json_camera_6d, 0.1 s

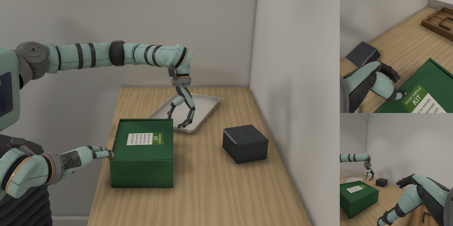R -182 112 978, 11 29 95, 91 -41 2, 81, tips 13 -11 103, 18 89 104, 3 90 105. L 16 26 1377, -55 83 6, -84 -54 -6, 28, tips 12 -19 104, 18 -59 105, 4 -60 106. Base. Camera 1627, 0 -90 -43
{"right": {"position": [-0.182, 0.112, 0.978], "rotation": [-0.393, -0.865, 0.311, 0.913, -0.406, 0.023], "gripper": 0.081, "thumb": [0.013, -0.011, 0.103], "index": [0.018, 0.089, 0.104], "middle": [0.003, 0.090, 0.105]}, "left": {"position": [0.016, 0.026, 1.377], "rotation": [0.017, 0.085, -0.996, -0.837, -0.544, -0.060], "gripper": 0.028, "thumb": [0.012, -0.019, 0.104], "index": [0.018, -0.059, 0.105], "middle": [0.004, -0.060, 0.106]}, "base": [0.000, 0.000, 0.000]}

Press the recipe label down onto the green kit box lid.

{"right": {"position": [-0.182, 0.112, 0.978], "rotation": [-0.392, -0.866, 0.312, 0.914, -0.405, 0.024], "gripper": 0.081, "thumb": [0.013, -0.012, 0.103], "index": [0.018, 0.089, 0.105], "middle": [0.003, 0.090, 0.105]}, "left": {"position": [0.009, 0.023, 1.374], "rotation": [-0.143, 0.081, -0.986, -0.890, -0.446, 0.093], "gripper": 0.028, "thumb": [0.013, -0.019, 0.104], "index": [0.017, -0.060, 0.105], "middle": [0.003, -0.061, 0.106]}, "base": [0.000, 0.000, 0.000]}
